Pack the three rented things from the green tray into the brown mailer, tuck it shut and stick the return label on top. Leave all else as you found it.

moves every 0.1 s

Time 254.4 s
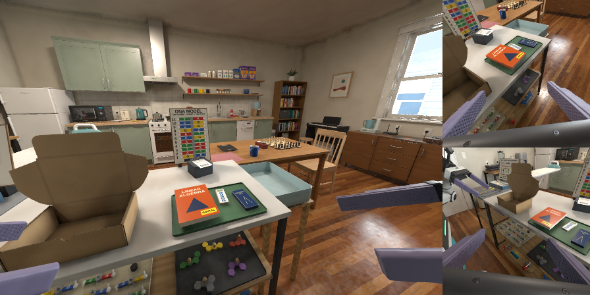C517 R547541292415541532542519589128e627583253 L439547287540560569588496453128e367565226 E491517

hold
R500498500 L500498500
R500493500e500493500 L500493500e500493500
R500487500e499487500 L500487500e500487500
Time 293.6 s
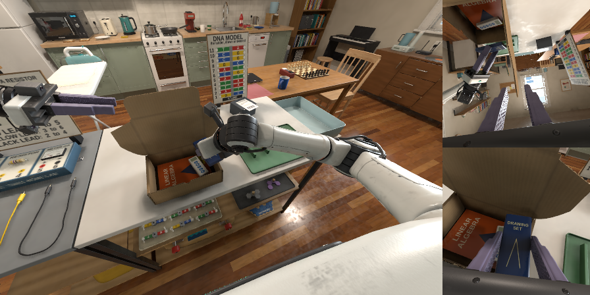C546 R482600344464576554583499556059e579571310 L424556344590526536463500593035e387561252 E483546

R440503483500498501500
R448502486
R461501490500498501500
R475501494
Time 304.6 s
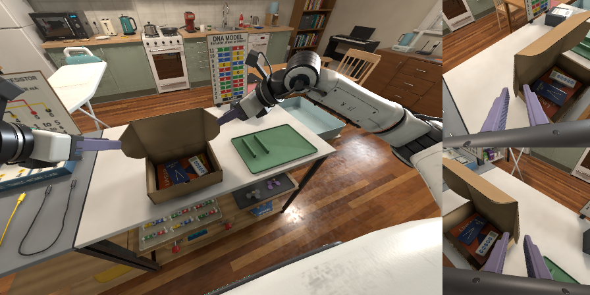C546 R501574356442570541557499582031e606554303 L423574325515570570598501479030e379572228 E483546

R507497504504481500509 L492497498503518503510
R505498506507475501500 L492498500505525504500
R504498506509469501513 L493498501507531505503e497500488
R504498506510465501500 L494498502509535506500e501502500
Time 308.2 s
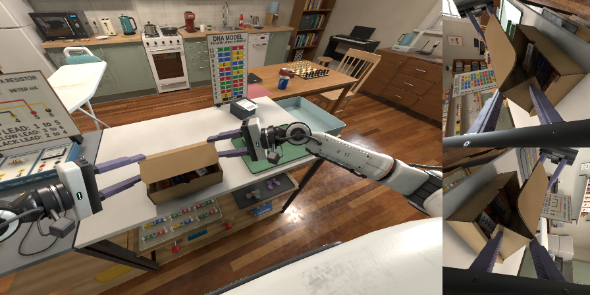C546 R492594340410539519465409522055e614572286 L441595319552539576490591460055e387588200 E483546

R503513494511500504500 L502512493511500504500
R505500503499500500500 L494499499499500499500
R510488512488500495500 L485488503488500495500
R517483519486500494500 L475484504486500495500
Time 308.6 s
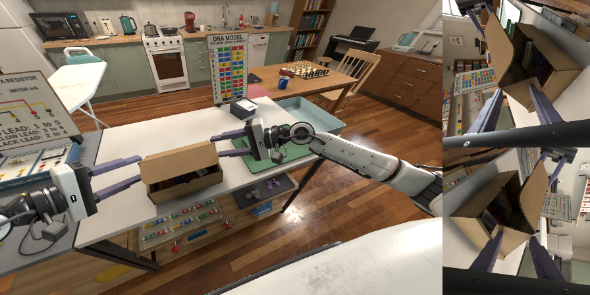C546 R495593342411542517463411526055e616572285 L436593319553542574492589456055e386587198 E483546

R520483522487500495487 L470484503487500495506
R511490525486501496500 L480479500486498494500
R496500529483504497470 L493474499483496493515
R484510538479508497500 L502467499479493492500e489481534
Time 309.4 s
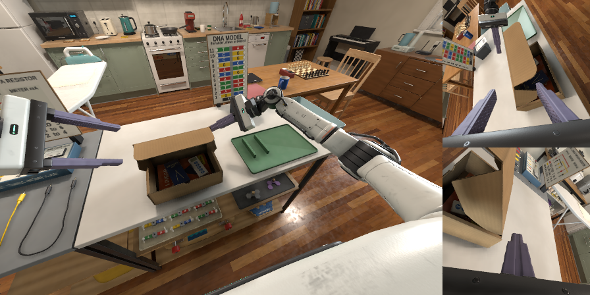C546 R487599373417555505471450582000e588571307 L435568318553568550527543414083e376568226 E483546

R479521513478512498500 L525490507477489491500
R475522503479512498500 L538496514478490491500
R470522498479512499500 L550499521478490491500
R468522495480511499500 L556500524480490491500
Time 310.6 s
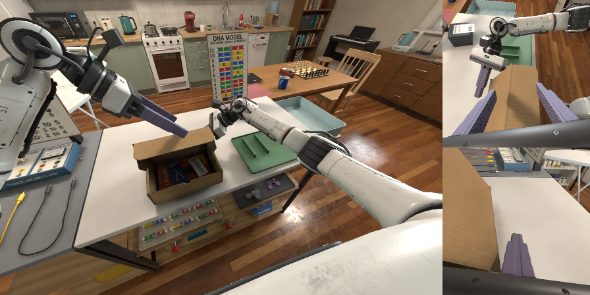C546 R465614371419559496495500600000e563571313 L471566333560576525552486416083e399560265 E483546

R502500497 L498508504
R503500493 L497516507
R503500492 L499521502
R503500493 L501523495
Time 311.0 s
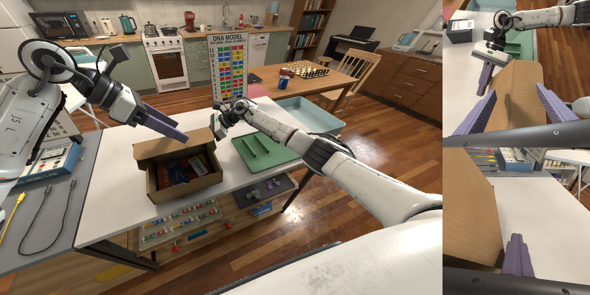C546 R466614368419559496495499600000e567573312 L470573334560576525552486416083e399563264 E483546

R501499495 L504525488501500501500
R500501497499500500500 L506526484502501501500
L506525485505501503500
L504524489508500505500
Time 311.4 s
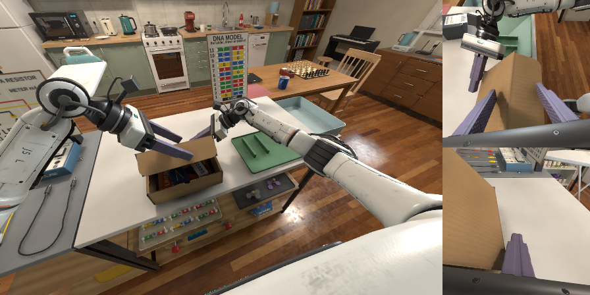C546 R466614368419559496495500600000e568573312 L473584328558576529552493415083e396570257 E483546

R500501499 L503522493511500507500
L501522497513500508500
L498521505509500505500
L496520511502500502500
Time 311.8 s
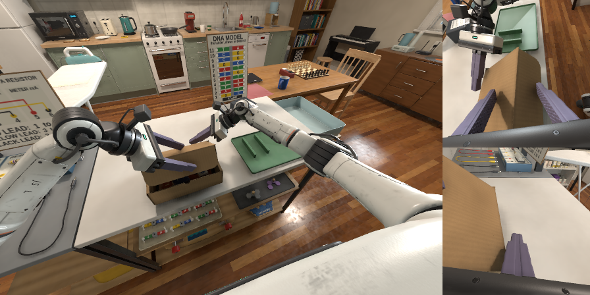C546 R467614368419559496495500600000e568573312 L473593329551576541552511415083e394575251 E483546

L495518513499500500500
L496517510
L498519505505499504500
L500521500511499508500
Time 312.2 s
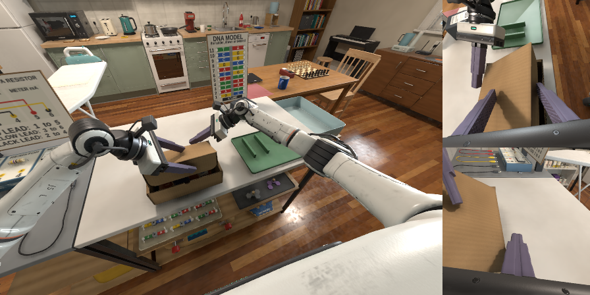C546 R467614368419559496495500600000e568573312 L472600331548576545552517416084e394578250 E483546

L503515492509499506500
L505509487504500502500
L507507481498501499500
L508508479495500498500
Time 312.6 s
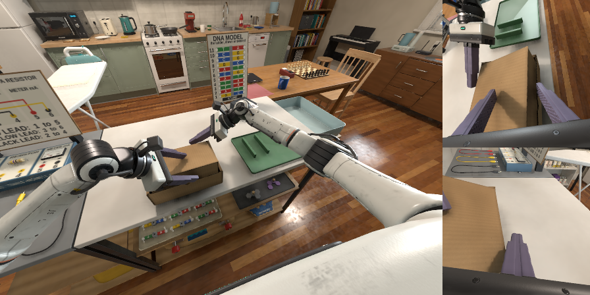C546 R466614368419559496495500600000e568573312 L473604327545574550551524418083e393581244 E483546

L507513483494500497500
L505519488495500497500
L502518494e503509492
L501513497e504506495
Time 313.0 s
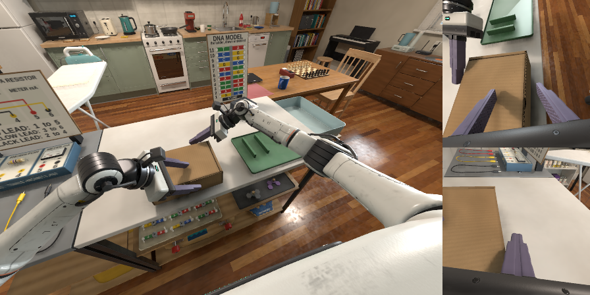C546 R466614368419559496495500600000e568573312 L475611321548575546552518417083e393584240 E483546

L501507499
hold
L501502499498501500500
hold
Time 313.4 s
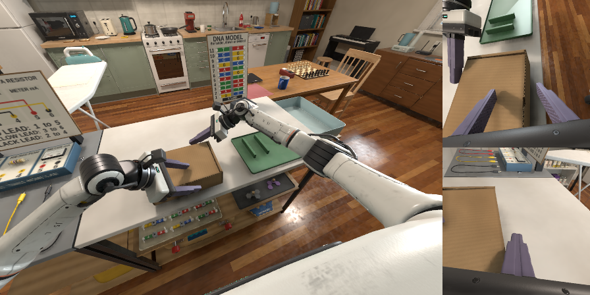C546 R467614368419559496495500600000e568573312 L475611321548575546552518416083e393585240 E483546

hold
R513489505 L501489500
R526479510500500500510 L500476500499500499487
R531476512500502501507 L497473502500498499500
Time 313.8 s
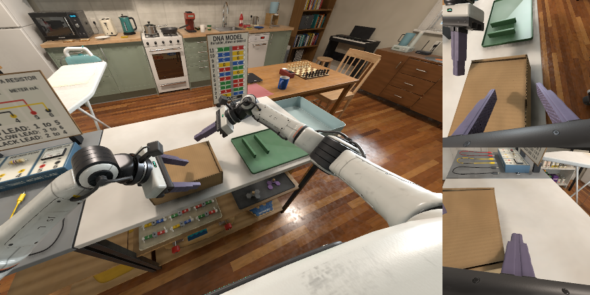C546 R474608371419559497496500600000e571571312 L475605321548575545552517416083e393583242 E483546

R529478512498504503510 L492481502499496499470
R526479514495509508500 L482486506498493497500
R524479515493514512514 L471490509497489496466
R523480517491520516500 L463492511496486495500
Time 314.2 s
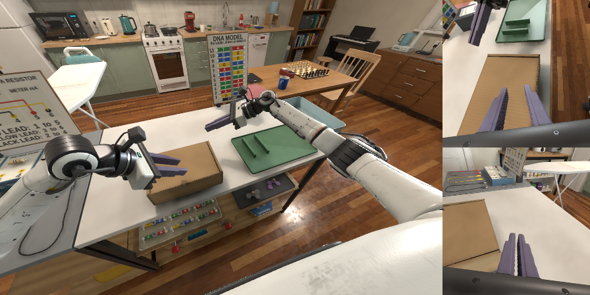C546 R485599377412547507513509599014e582571309 L465599324545575549564512424035e390580241 E483546

R522480519489525519514 L460493511496484494483
R523482520486528521500 L461494511496484495500
R524483521485530523506 L464496510497485495483
R527486522485531523500 L472497508498489496500
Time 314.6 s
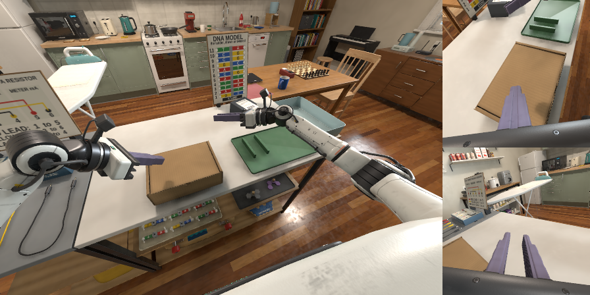C546 R496591386411523539545538580026e596578298 L449597329539574555580502440000e385578235 E483546

R527489522485529520504 L481499505498493498500
R521493516489521514500 L491499503499496499500
R514497510494513508500 L497500501
R511499508495509506500
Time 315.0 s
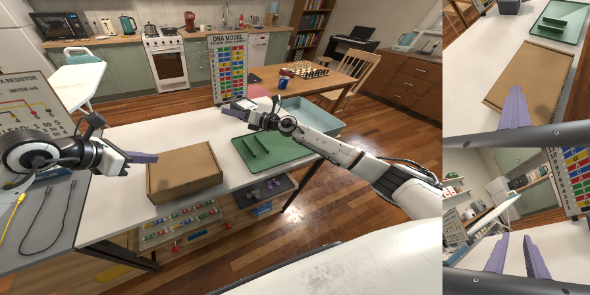C546 R504589392421515560556557560030e604576293 L445596330538574555583499444000e384577234 E483546

R511498508495508505500
R509499507495508505500
R511498507495508506500
R524501513492514509500
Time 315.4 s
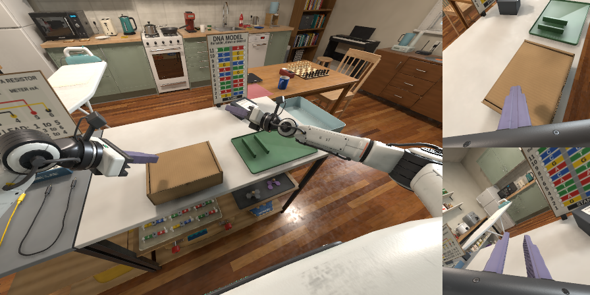C546 R509587396429513569557569545030e609565296 L445597330538574556583500444000e384577234 E483546

R538505520489520512500
R551510526487525514500
R554515526486527517500
R552516527487528519500
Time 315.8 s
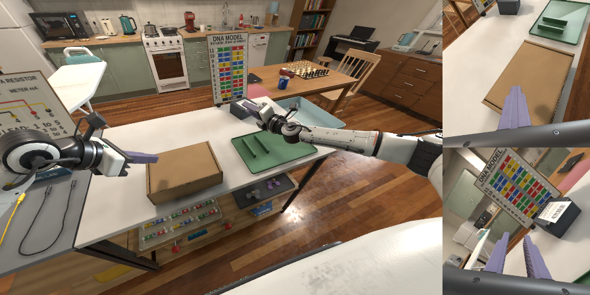C546 R531592407457515589548587509030e611556298 L445596330538574556583500444000e384577234 E483546

R547518525488527518500
R536519524490523515500e487505510
R523522525492520513500
R510523528493516511500
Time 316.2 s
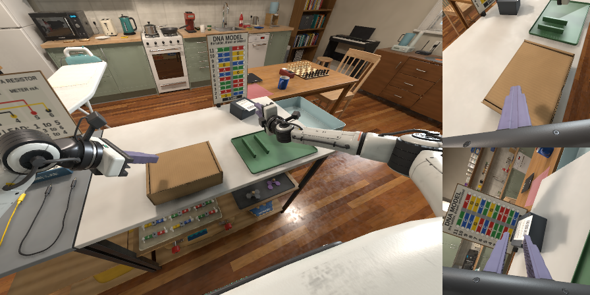C546 R545601419484521596525595483030e606559301 L445597330538574556583500444000e384577234 E483546

R501524530494512508500
R498517522496507504500
R497508509499503502500
hold
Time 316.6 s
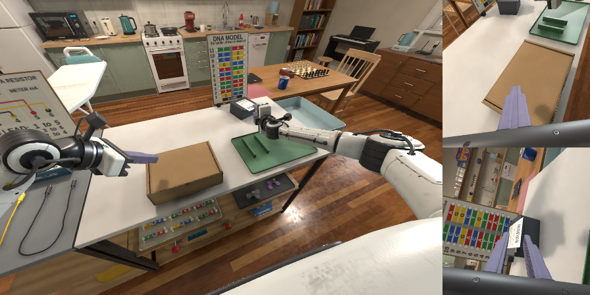C546 R545606426492525597517596477030e596564307 L445597330538574556583500444000e384577234 E483546

hold
hold
hold
R499502508
R498505516
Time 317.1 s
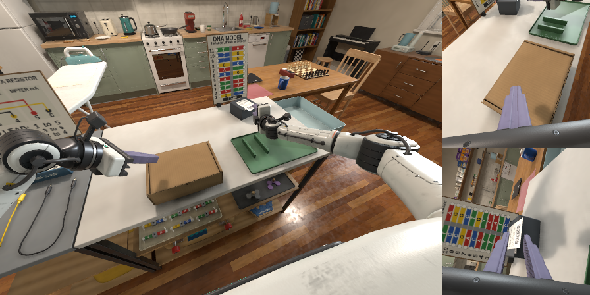C546 R545607429491524597517596477030e594564307 L445597330538574556583500444000e384577234 E483546

R497507520
R498507521
R499505518
R499504514
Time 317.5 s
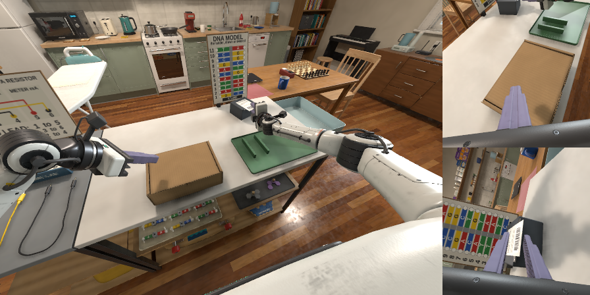C546 R544610437491524597517596477030e585567310 L445597330538574556583500444000e384577234 E483546

R499502508
hold
hold
R500500500499500499470
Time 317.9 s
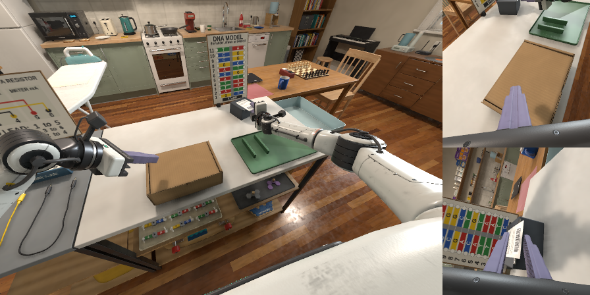C546 R544610438491525597518596477030e583567311 L445597330538574556583500444000e384577234 E483546

hold
R500500500500500500500
hold
hold
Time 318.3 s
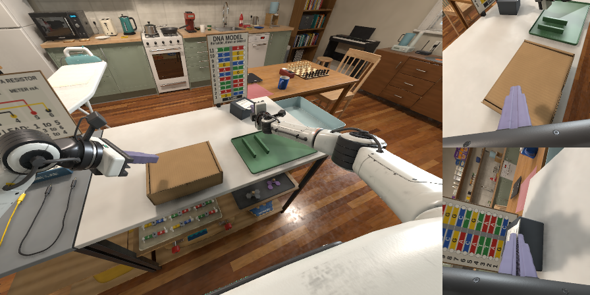C546 R544610438491525596518596477000e583567311 L445597330538574556583500444000e384577234 E483546

hold
hold
hold
R501492499
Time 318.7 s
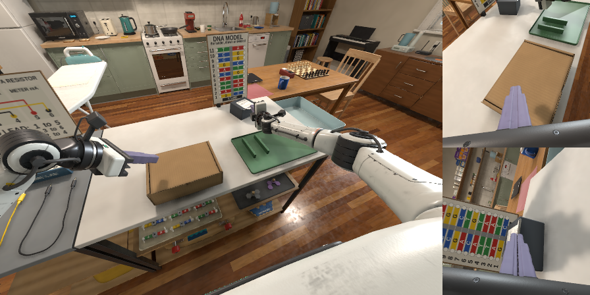C546 R544610438491525596518596477000e583567311 L445597330538574556583500444000e384577234 E483546

R502482498
R504470497
R505467494e521477500
R506468489500499500500
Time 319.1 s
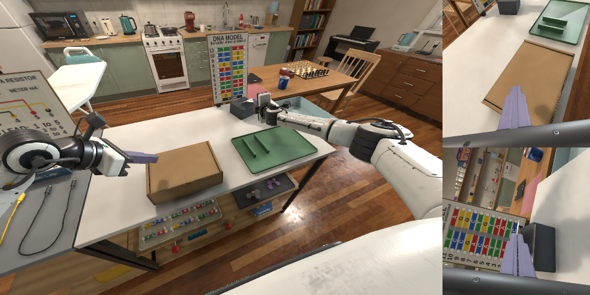C546 R546597436491525596518596477000e590559311 L445596330538574555583500444000e384577234 E483546

R505474483500498500500
R496481474500494500500
R486487465500489500500
R475490456500484499500
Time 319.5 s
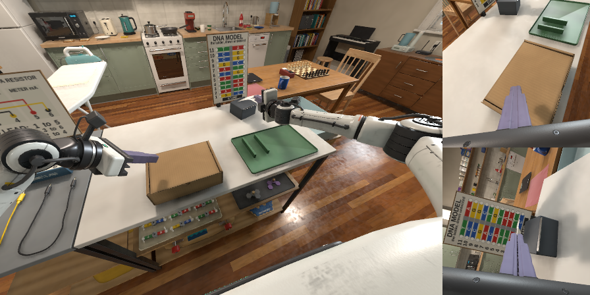C546 R544589425483525595520596478000e603553306 L445596330538574556583500444000e384577234 E483546

R466491448500479499500
R459493443499476499500
R455495440499475499500
R453496440500474499500
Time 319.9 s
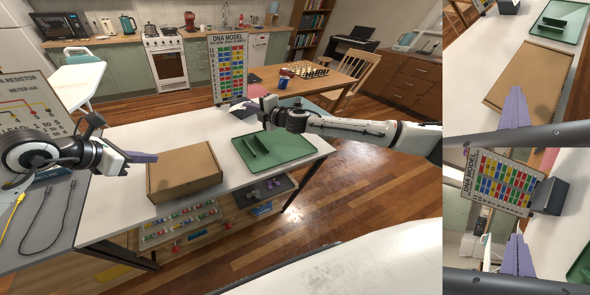C546 R524586397449527582529595487000e614549297 L445596330538574555583500444000e384577234 E483546

R454498442500475500500
R455499445500477500500
R456501447500478499500
R453502447500477499500
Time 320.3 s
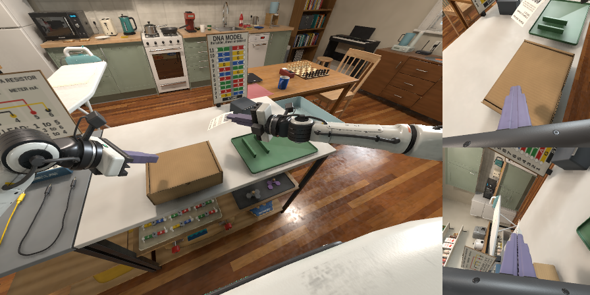C546 R505585373425527560533594498000e618547294 L445596330538574555583500444000e384577234 E483546

R449504445499476499500
R449505444499476499500
R451506447500478499500
R457508454500481499500
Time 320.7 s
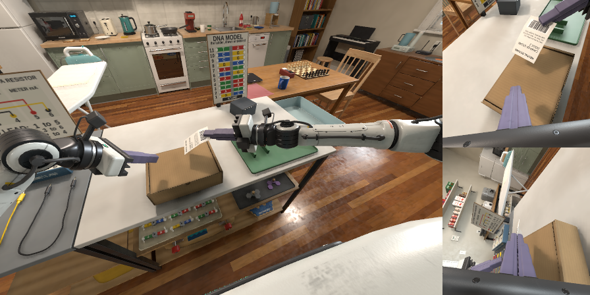C546 R483588349410529531533594509000e612546300 L445596330538574556583500444000e384577234 E483546

R466509464499484500500
R478512477499490500500
R487516488500495500500
R494523496
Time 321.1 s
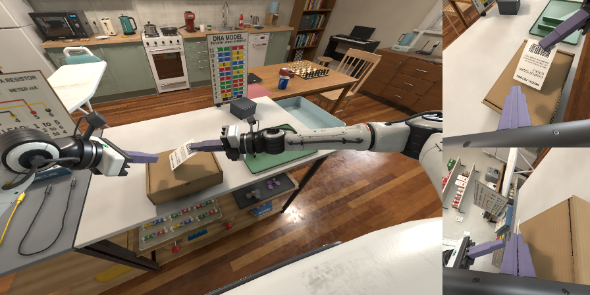C546 R474594340406529519532594513000e605549305 L445596330538574556583500444000e384577234 E483546

R499529499
R504527501
R507523502
R508517503
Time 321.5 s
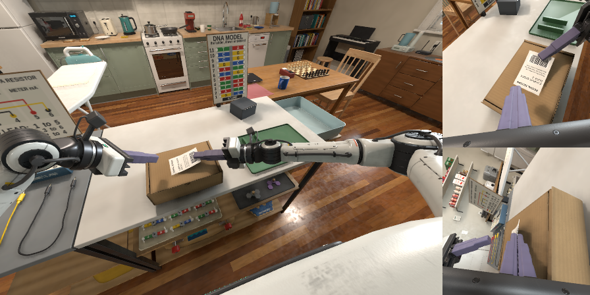C546 R476605340406529519532594513000e605559302 L445596330538574556583500444000e384577234 E483546

R507512503
R504506502
hold
hold
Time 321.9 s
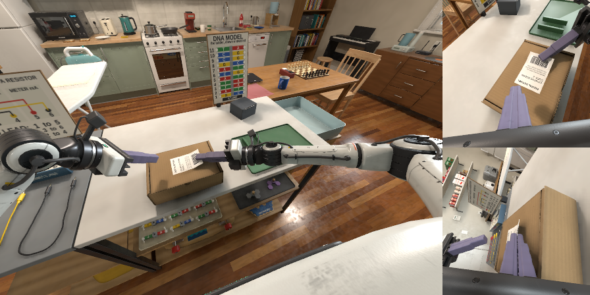C546 R477607341406529519531594513000e606562301 L445596330538574556583500444000e384577234 E483546

L514507506
L528515512
L533519513
L528520511
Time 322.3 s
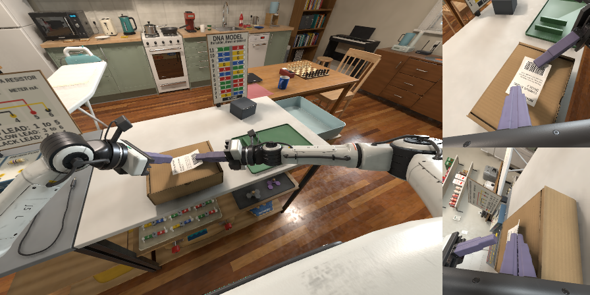C546 R477607341406529519531594513000e605562301 L456603334538574555583499444000e390581239 E483546

L518519507
L509516503
L503512501
R502501501500501499510 L501509501
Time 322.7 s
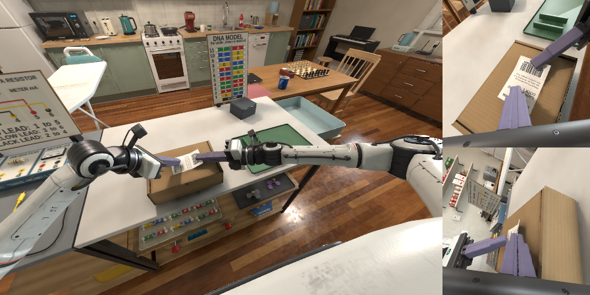C546 R477607341406529519531594513000e606562301 L460609336538574556583500444000e393584241 E483546

R501498501 L501506500
R501496501500500500516 L501506500
R502498501
R502500502
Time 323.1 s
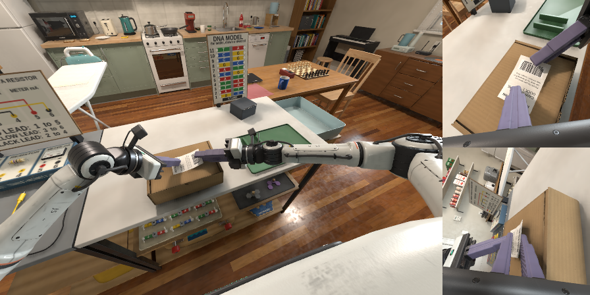C546 R477605341406528519531594513016e606561301 L460609336538573556583500444000e393585241 E483546

hold
R503501502 L501505500
R511500505 L501498501
R521498508499500499505 L504491502
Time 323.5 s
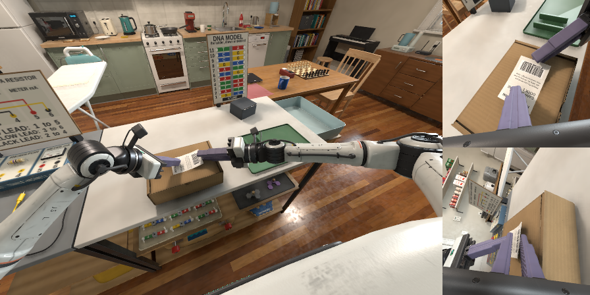C546 R481605342406529519532594512016e607560300 L460608336538574556583500444000e393584241 E483546

R529495510 L513488505
R534490510500500500514 L521492508
R540482507 L519502507
R545474503500500500518 L513509505
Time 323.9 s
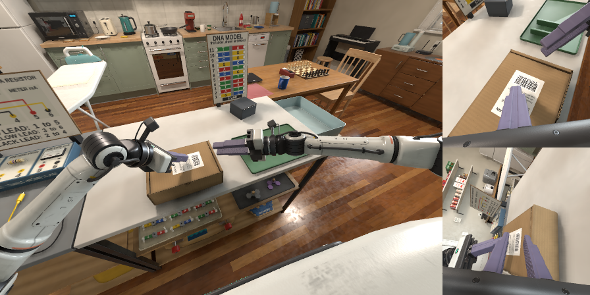C546 R497599346407530520532594512039e616553294 L468607339538574555583500444000e398584247 E483546

R546468500 L506512502
R543467498500499500510 L502510500
R534473497 L500506500
R523482498 L500505499
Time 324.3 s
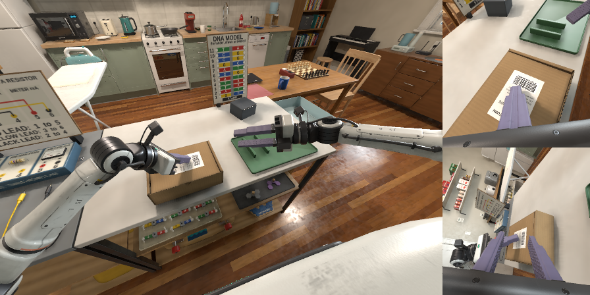C546 R513587346407530520533594512050e627543283 L469609340538573556583500444000e399586247 E483546

R511491499 L501498499
L503491500
L513488505
L521493508
